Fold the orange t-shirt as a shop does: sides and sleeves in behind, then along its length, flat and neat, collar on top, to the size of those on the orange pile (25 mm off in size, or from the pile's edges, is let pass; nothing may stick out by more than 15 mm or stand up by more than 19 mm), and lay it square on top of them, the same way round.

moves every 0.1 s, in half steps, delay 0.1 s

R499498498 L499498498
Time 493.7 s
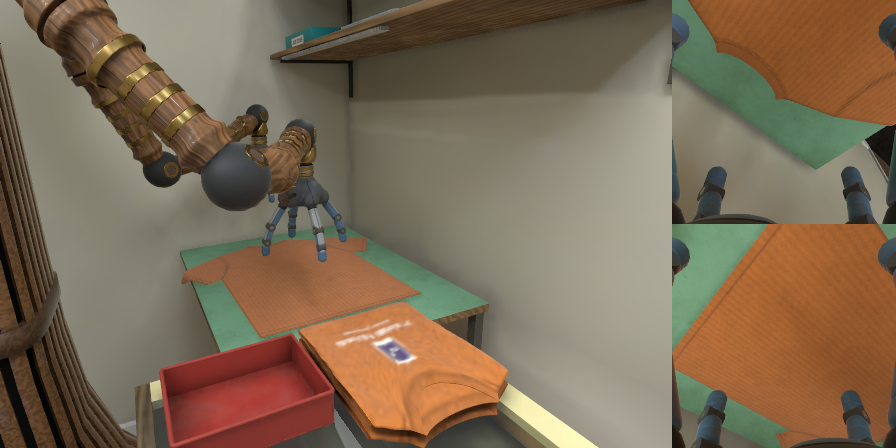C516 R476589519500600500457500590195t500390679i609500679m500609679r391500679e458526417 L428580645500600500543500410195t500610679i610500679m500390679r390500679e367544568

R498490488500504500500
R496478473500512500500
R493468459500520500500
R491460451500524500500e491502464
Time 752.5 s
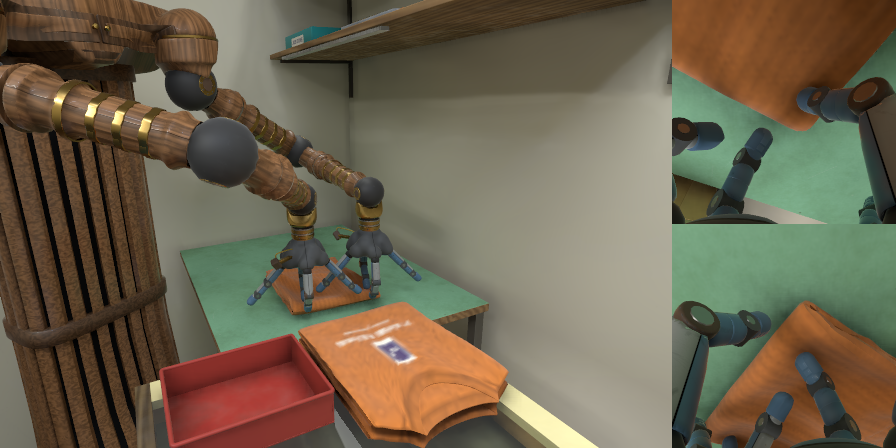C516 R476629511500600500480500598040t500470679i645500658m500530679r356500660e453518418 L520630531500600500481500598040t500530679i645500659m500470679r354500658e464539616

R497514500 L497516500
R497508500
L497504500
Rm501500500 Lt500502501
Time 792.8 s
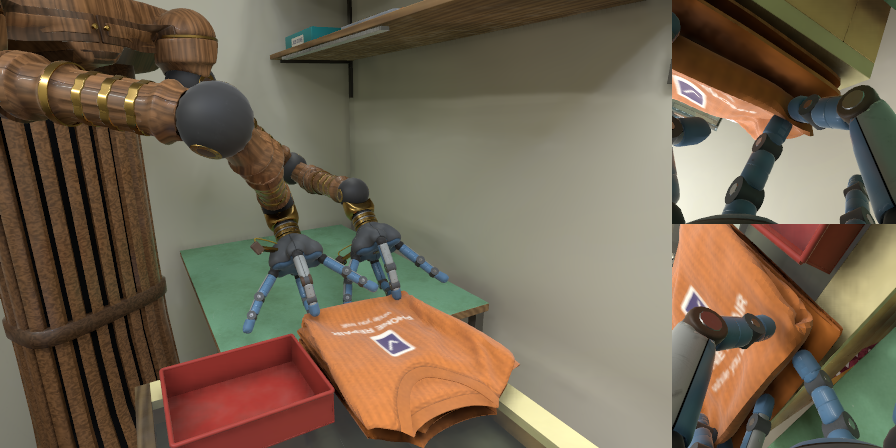C516 R484605453531569435493570571037t500472679i642500660m500528679r359500662e454504408 L530605473530570435492570571002t500519677i616499677m500497678r377500675e459552610

R494498505t500499500r495500496 Lt500492496m500518489
R495498504r497500497 Lt500490495m500521487
R497498503r497500497 Lt500491496m500518489
Lt500489494m500521487
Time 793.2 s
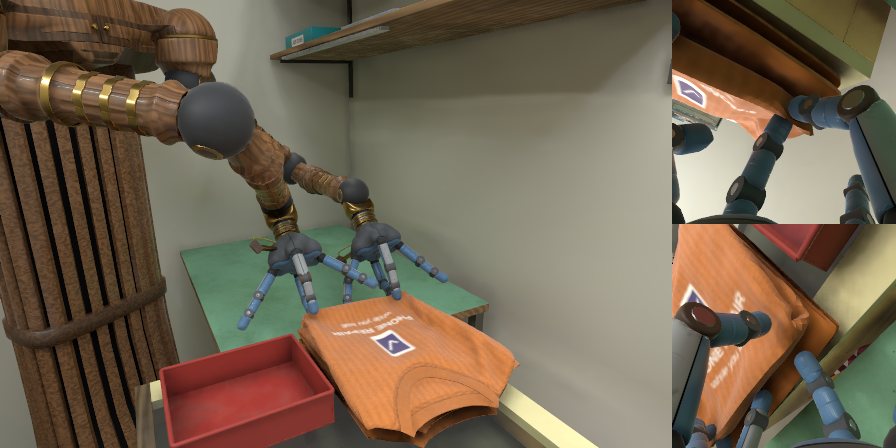C516 R484605454531569435493570571038t500471679i646500657m500529679r356500659e454504409 L530605473530570435492570571002t500519677i616499677m500498679r377500675e459552610

Lt500488493m500522486
hold
Lm500522486
R494498502
R487496516
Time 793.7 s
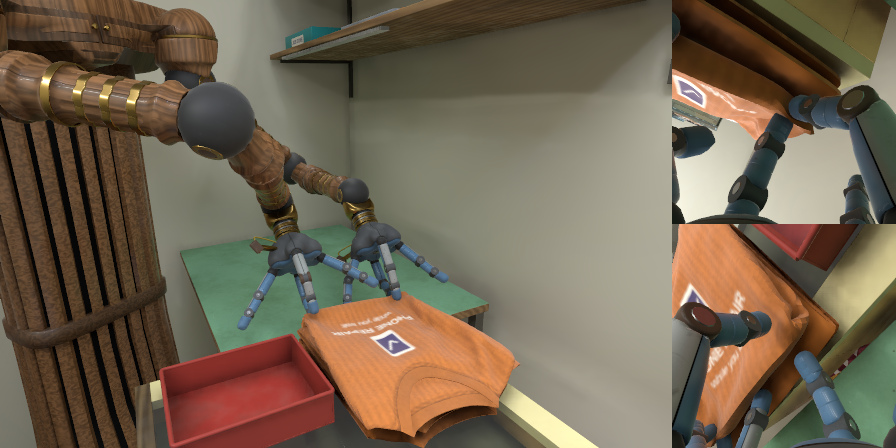C516 R484605454531569435493570571038t500471679i646500657m500529679r355500658e454504409 L530605473530570435492570571002t500520678i616499677m500498679r377500675e459552610

R479492528e508488532
R480488527e511474538
R487480519e509468526
R489468509e506468513 L499498498500500497500t500490495m500518489
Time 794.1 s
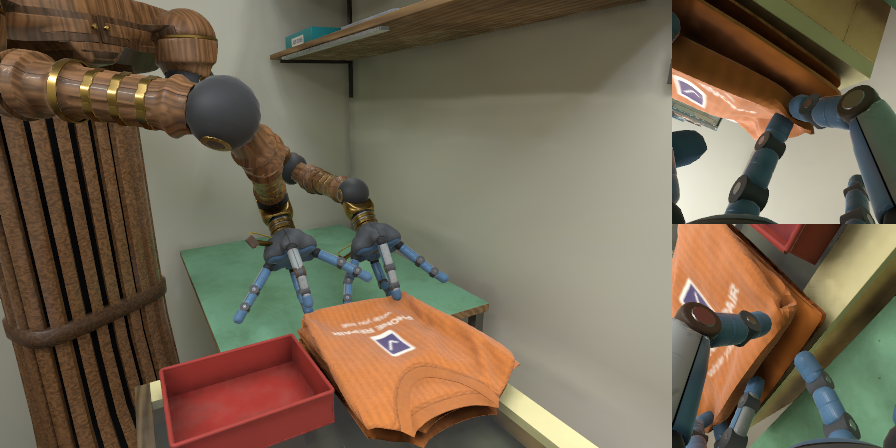C516 R480602459532569435493570571038t500471679i646500657m500529679r354500658e456500415 L530605473531570435492570571002t500520678i616499677m500499679r377500675e459552610

R493454501e506452511 Lt500489494m500519488
R496446498e506434511 Lt500487493m500522486
R497440500e503442500
R497440497e499454493 Le502498499
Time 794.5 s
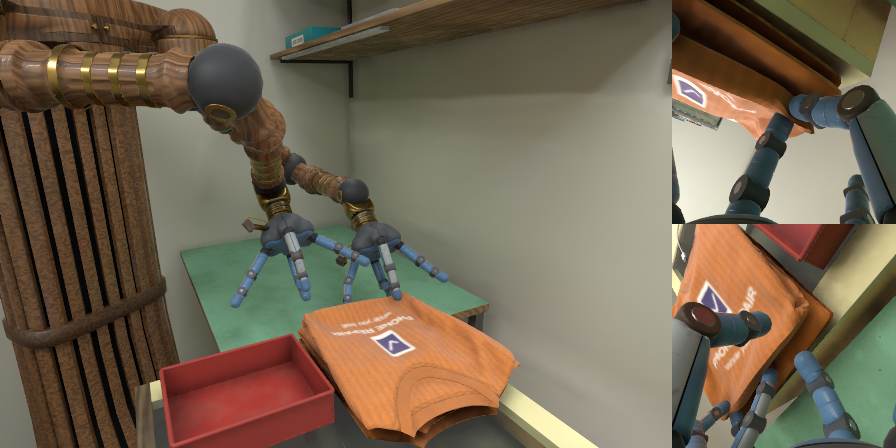C516 R480591460532569436493570571038t500471679i646500657m500529679r354500658e457488416 L530605473531569435493570571002t500520678i616499677m500499679r377500675e459552610

R501444492e499442498
R506446485e497430503
R509444480e494440489
R512444474e491454474
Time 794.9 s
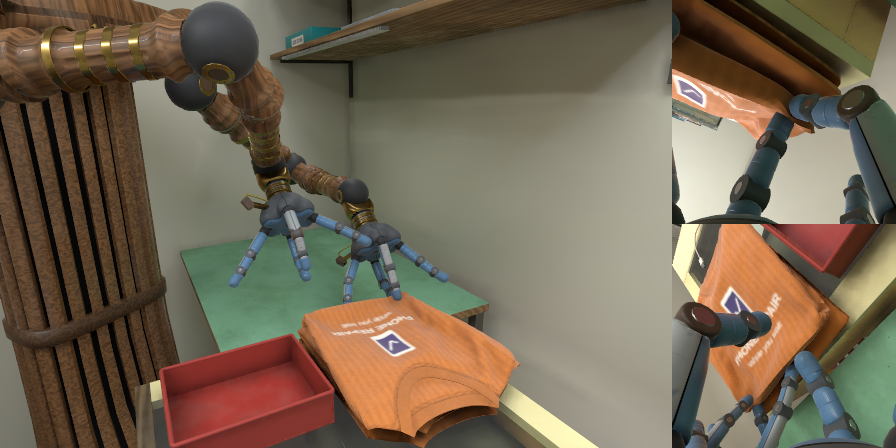C516 R481579457532569435493570571038t500471679i646500657m500529679r354500658e456474414 L530605473531569435493570571002t500520678i616499677m500499679r377500675e459552610

R516446469e489456468 L496498498
R516446466e487458469
R514444470e486458470
R514446473e486460473
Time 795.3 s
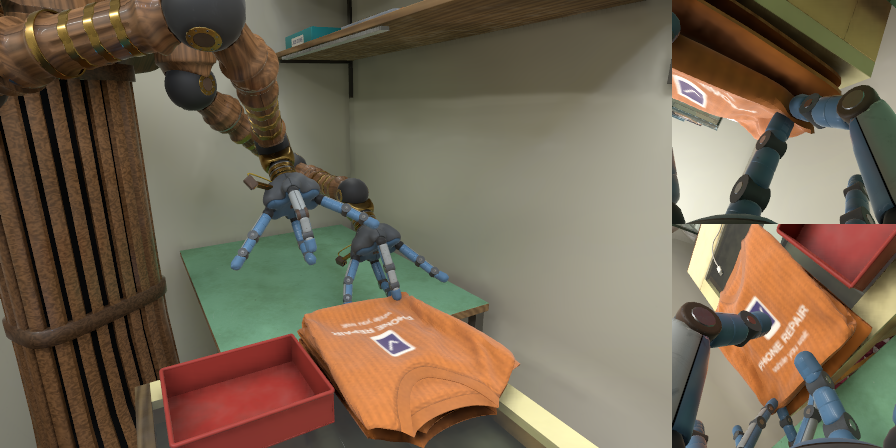C516 R486566449531570436493569572038t500471679i646500657m500529679r354500658e453464407 L530605473531569435493570571002t500521678i616499677m500499679r377500675e459552610

R514446476500500500500e484462471
R514446476503500500500e483464470
R515448477e483464473
R516450479504502502500e482468476
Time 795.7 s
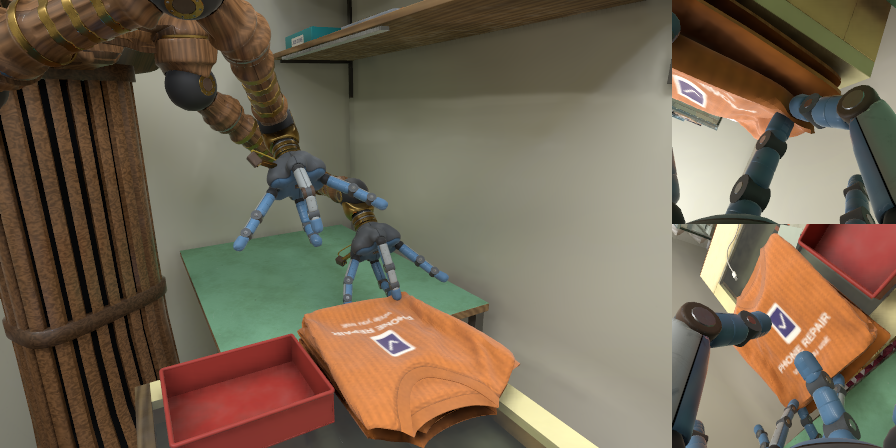C516 R489556445531571437492568573038t500471679i646500657m500529679r354500658e449456400 L530605473531569435493570571002t500520678i616499677m500499679r377500675e458552610

R515452480e482470476
R514452483503500500500e484476477
R514456483503500500500e487490472
R514458486501500502500e490494475
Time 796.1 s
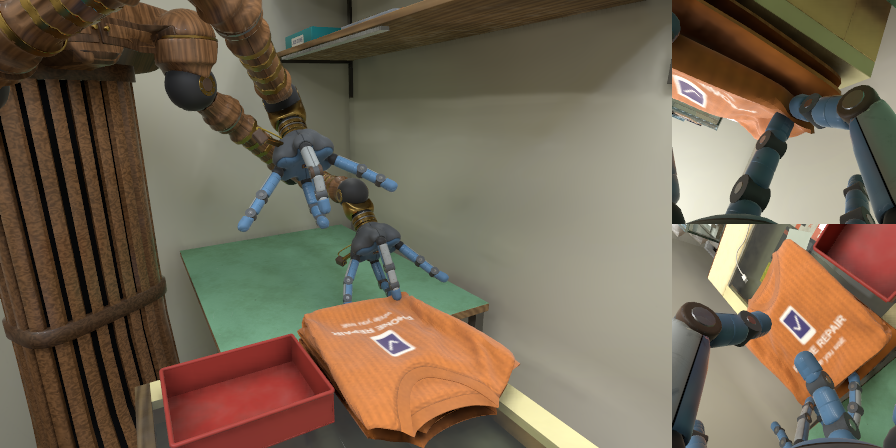C516 R493546442530573439492566575038t500471679i646500657m500529679r354500658e446450394 L530605473531569435493570571002t500520678i616499677m500499679r377500675e458552610

R514460486501500502500e489488483
R513464487503500500500
R511468488
R505482493
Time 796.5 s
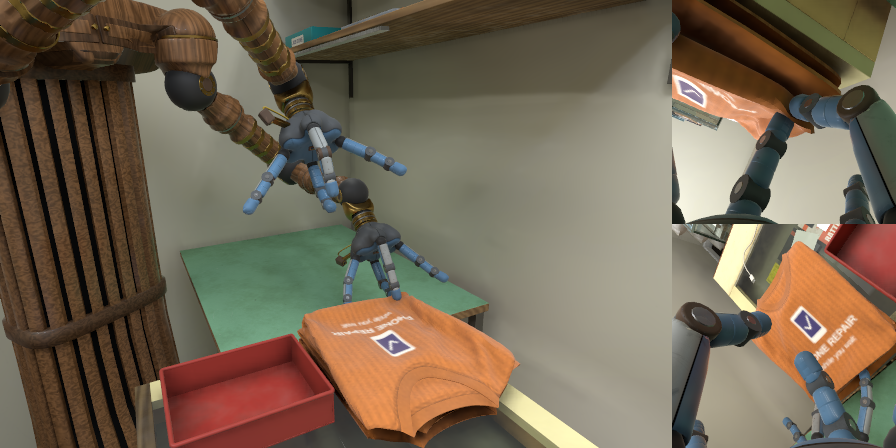C516 R496539439529574440491565576038t500471679i646500657m500529679r354500658e443447390 L530605473531569435493570571002t500520678i616499677m500499679r377500675e458552610

R500492497500500500500
R497498500
hold
R497500497
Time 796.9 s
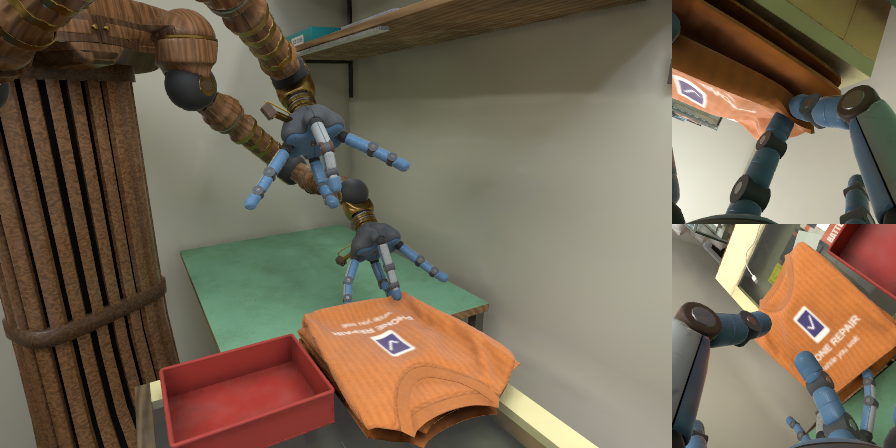C516 R497538439529575440491565576038t500471679i646500657m500529679r354500658e443447390 L530605473531569435493570571002t500520678i616499677m500499679r377500675e458552610

R505500488
R517500476503500500500
R523500468504500502500
R526502463504500502500e491500479
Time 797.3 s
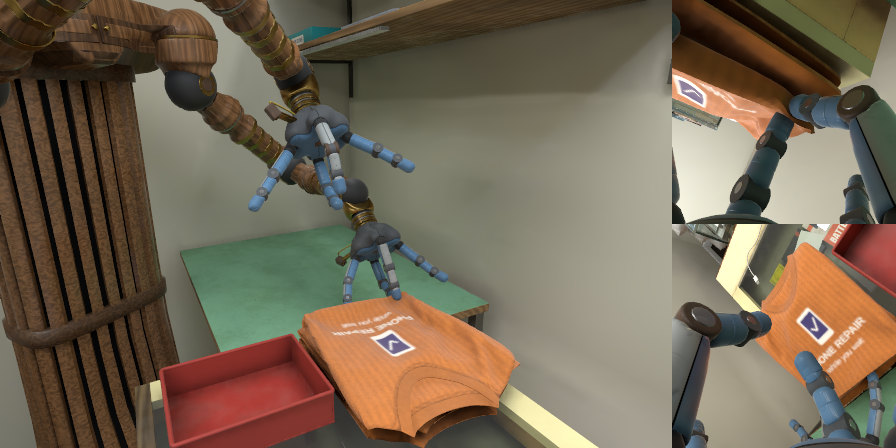C516 R500538435528576441490564577038t500471679i646500657m500529679r354500658e441447387 L530605473531569435493570571002t500520678i616499677m500499679r377500675e459552610

R529502460504500502500
R531500459
R533502458506500501500
R534502456
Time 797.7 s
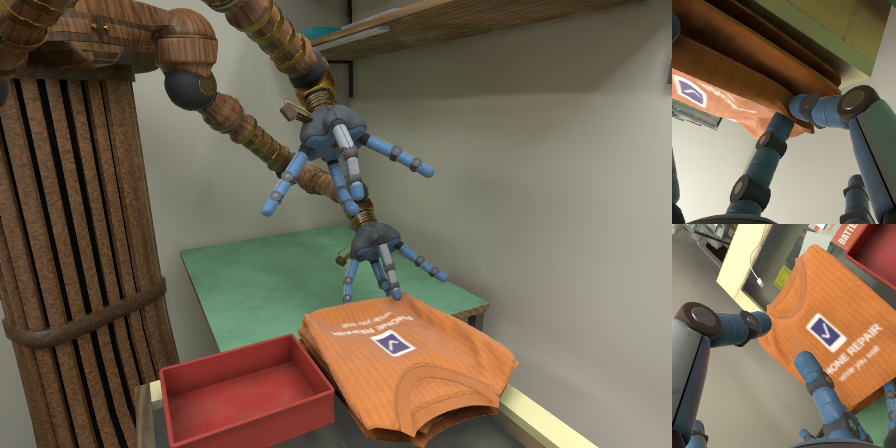C516 R508539426527578443490561579038t500471679i646500657m500529679r354500658e439448381 L530605473531569435493570571002t500520678i616499677m500499679r377500675e458552610

R534502456504500502500
R533502458504500502500e493508482
R531502462504498499500e493504485
R526500463504498499500
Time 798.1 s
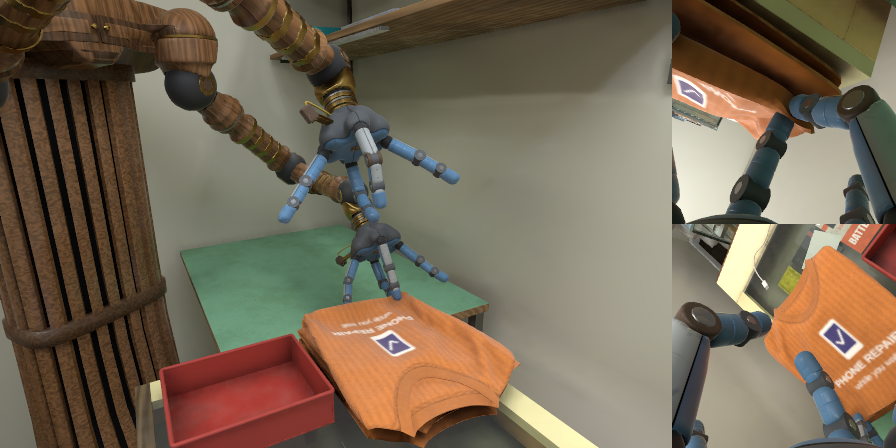C516 R516540417526580446488558580038t500471679i646500657m500529679r354500658e437450377 L530605473531569435493570571002t500521678i616499677m500499679r377500675e458552610

R522500467503500500500
R518500472503500500500
R510500484
hold
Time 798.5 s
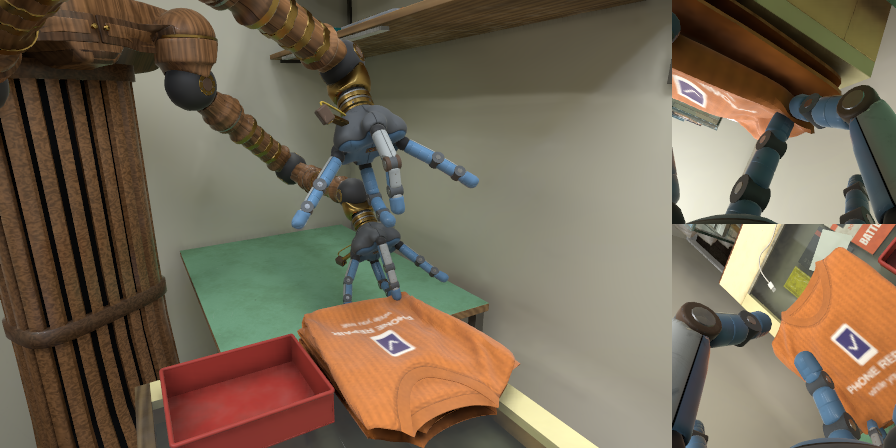C516 R521541411525581447488557582038t500471679i646500657m500529679r354500658e436451374 L530605473531569435493570571002t500521678i616499677m500499679r377500675e458552610

R497498500
hold
L497498500500500500500i500501500r494500497
Lt500492495i508501496m500510492r491500494
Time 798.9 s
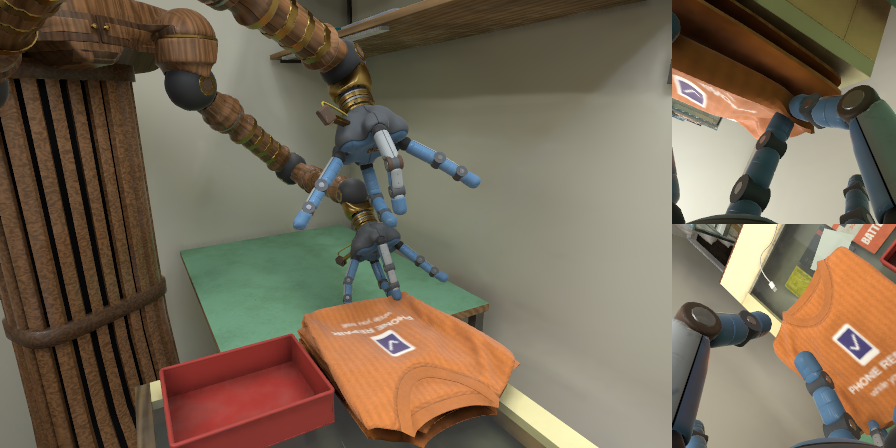C516 R521541411526581447488557581038t500471679i646500657m500529679r354500658e436451374 L530605473531569435493570571002t500521678i616500677m500499679r374500673e458552610

L497498503t500501498i510501495m500489499r486500490
L494498505t500507501i523500487m500481498r482500486
L494498505t500509502i519500488m500471502r485500488
L494498505t500507502i516500489m500476501
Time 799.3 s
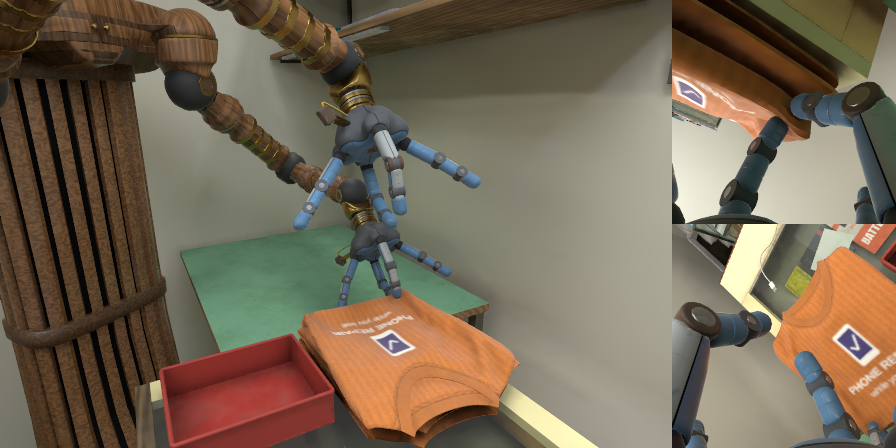C516 R521541411526581447488557581038t500471679i646500657m500529679r354500658e436451374 L530605474531569435493570571029t500527678i638500664m500477679r356500659e458552611

L494498505i510500492m500487501
L494498505m500497500
L495498504t500502501m500501500
L495498504t500502501
